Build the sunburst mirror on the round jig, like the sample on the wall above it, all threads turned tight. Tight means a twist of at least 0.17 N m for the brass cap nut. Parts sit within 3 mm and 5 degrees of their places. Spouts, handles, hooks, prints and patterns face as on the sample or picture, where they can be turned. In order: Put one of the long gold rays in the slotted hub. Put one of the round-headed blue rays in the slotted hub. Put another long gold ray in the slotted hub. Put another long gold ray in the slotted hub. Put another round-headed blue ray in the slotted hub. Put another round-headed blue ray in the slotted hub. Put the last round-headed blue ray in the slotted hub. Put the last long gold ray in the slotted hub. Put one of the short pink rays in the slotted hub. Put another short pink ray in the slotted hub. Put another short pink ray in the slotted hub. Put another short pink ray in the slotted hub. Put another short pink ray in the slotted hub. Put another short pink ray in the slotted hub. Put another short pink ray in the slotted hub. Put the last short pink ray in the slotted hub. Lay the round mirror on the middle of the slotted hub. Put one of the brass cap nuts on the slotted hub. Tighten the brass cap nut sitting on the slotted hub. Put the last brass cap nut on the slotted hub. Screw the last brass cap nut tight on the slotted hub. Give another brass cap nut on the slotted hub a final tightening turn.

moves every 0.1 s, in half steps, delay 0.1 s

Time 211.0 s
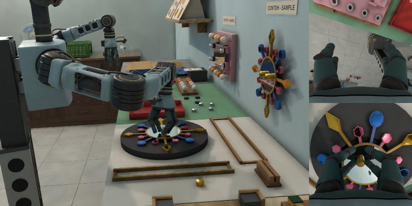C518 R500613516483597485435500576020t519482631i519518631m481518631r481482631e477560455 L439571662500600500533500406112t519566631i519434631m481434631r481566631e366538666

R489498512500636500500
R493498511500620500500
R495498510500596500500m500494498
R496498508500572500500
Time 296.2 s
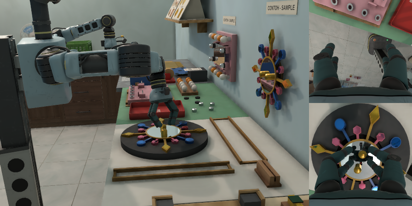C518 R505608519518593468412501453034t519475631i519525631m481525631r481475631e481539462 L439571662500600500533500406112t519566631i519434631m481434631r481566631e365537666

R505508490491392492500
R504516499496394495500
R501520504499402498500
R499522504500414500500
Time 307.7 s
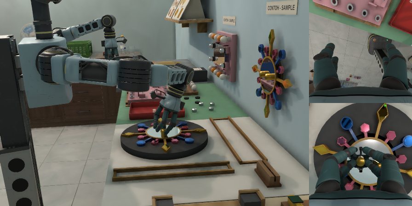C518 R500613518459591490477500597000t519490627i519505625m481517631r481484630e481549460 L439571662500600500533500406112t519566631i519434631m481434631r481566631e365537666

Rt500516490i500477482m500458470r500541471
R496498499t500510494i500486490m500465478r500534479
Rt500504498i500494496m500472485r500526486
Rt500498501i500502501m500481492r500518493
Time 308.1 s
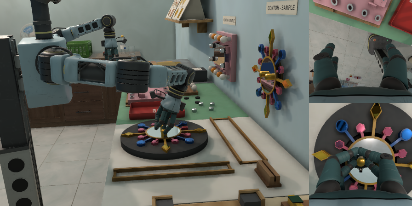C518 R500613519459591493484500599000t519491626i519502623m481517631r481485630e481549459 L439571662500600500533500406112t519566631i519434631m481434631r481566631e365537666

Rt500492504i500511505m500491497r500508498
Rt500488504i500515506m500496498r500503499
Rt500491503i500513505m500496498
Rt500508496i500490495m500477490r500522490
Rt500524488i500469480m500462476r500538476
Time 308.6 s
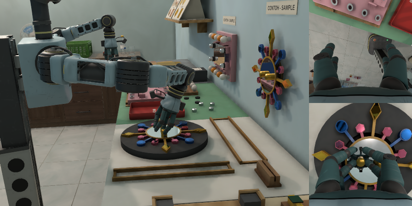C518 R500613519459591493484500599018t519481630i519515628m481518631r481483631e481549459 L439571662500600500533500406112t519566631i519434631m481434631r481566631e365537666

Rt500529483i500462471m500455467r500544467
Rt500519489i500474480m500457468r500543468
Rt500512494i500483489m500463476r500537476
Rt500506498i500492496m500470484r500530484
Rt500500501i500499500m500479490r500521490
Rt500494503i500508504m500488496r500512496
Rt500492503i500511505m500491497r500509497
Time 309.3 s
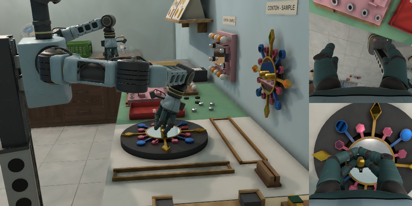C518 R500613519459591493484500599000t519490627i519503624m481517631r481484631e481549460 L439571662500600500533500406112t519566631i519434631m481434631r481566631e365537666

Rt500489503i500515505m500496498r500504498
Rt500487503i500518505m500504500r500496500
Rt500488502i500517504m500508500r500492500
Rm500508500r500491500
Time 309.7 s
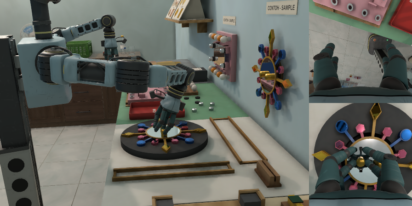C518 R500613519459591493484500599024t519478631i519518629m481519631r481481631e481549460 L439571662500600500533500406112t519566631i519434631m481434631r481566631e365537666

Rt500497500
Ri500502500m500503500r500497500
R497498499t500501500m500501500
R497496499
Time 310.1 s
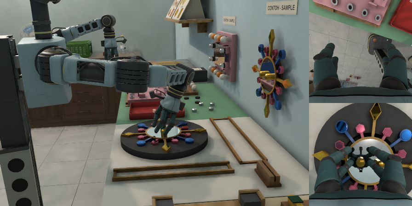C518 R500613519459591493484500599038t519473631i519527631m481526631r481474631e481549460 L439571662500600500533500406112t519566631i519434631m481434631r481566631e365537666

R497490499t500501500i500499500
R499484498
R499476498t500501500
R497470499502498499500t500492500i500509500m500509500r500491500
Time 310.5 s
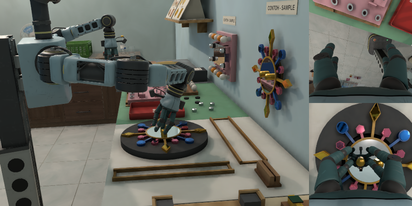C518 R500611519459591493484500599036t519474631i519526631m481526631r481474631e481548459 L439571662500600500533500406112t519566631i519434631m481434631r481566631e365537666

R495460497501492497500t500480500i500521500m500521500r500479500e502478499
R492448496501480496500t500469500i500532500m500532500r500468500
R488432495501466491500t500468500i500533500m500534500r500467500
R484420495505452488500
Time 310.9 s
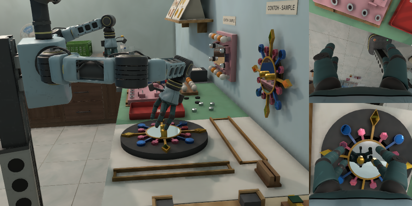C518 R499603518462592490475500597091t519445632i519552632m481552632r481448632e480544458 L439571662500600500533500406112t519566631i519434631m481434631r481566631e365537666

R481414493506442486500t500489499m500513499
R479416494508436485500
R481426493508436485500
R483440493508442487500
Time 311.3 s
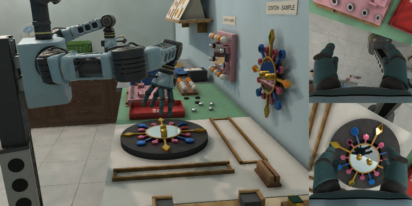C518 R496588517477596483440500580112t519434631i519565631m481565631r481435631e479539457 L439571662500600500533500406112t519566631i519434631m481434631r481566631e365537666

R487458494508454491500
R492472494504468494500
R494486496503482497500
hold
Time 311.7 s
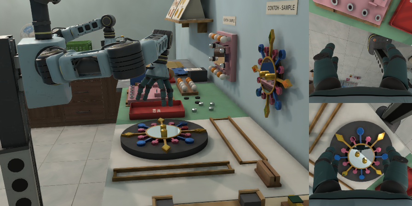C518 R495583517483597482427500568112t519434631i519566631m481565631r481435631e478537455 L439571662500600500533500406112t519566631i519434631m481434631r481566631e365537666

R497498499
hold
hold
hold
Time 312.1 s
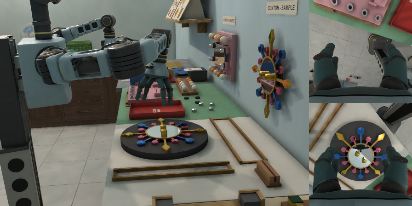C518 R495583517484597482426500567112t519434631i519566631m481565631r481435631e478537455 L439571662500600500533500406112t519566631i519434631m481434631r481566631e365537666

hold
hold
hold
hold
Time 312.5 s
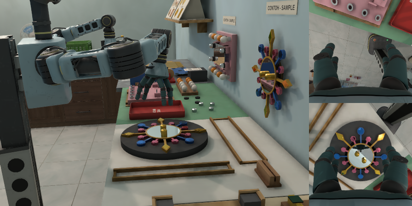C518 R495583517484597482426500567112t519434631i519566631m481565631r481435631e478537455 L439571662500600500533500406112t519566631i519434631m481434631r481566631e365537666

done
